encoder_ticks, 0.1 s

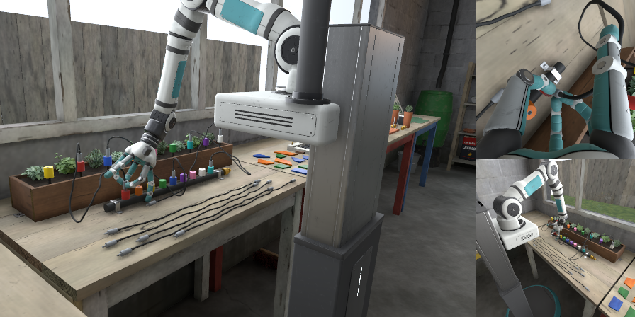R joints -7 58 106 78 38 -67, 531 212 72, 2 61 -80, 100 1 3, 9, tips 0 -13 133, 98 -32 141, 7 10 132, -6 11 133, -89 -29 145. Torso joints 872. Base. Camera -383 826 455, 59 -77 -25, -78 -62 5
1966,2712,3251,2937,2478,1288,9,0,-13,133,98,-32,141,7,10,132,-6,11,133,-89,-29,145,872,0,0,2048

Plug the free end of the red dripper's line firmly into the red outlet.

1965,2720,3246,2942,2476,1284,0,0,-2,125,101,-33,140,2,3,126,-2,2,126,-90,-29,145,871,0,0,2048
